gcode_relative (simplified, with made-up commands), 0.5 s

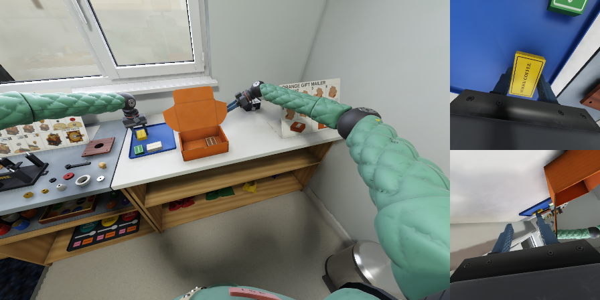R 981 -67 909, -7 85 -52, -98 3 18, 50. L 902 455 798, 1 -1 -100, -40 92 -1, 49. Base. Camera 149 -3 1346, 73 -4 -68, -6 -100 0

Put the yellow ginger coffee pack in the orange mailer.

T2 G91 G1 X-20.2 Y-15.3 Z59.4 A-0.1 B0.1 C-0.5 S46.5
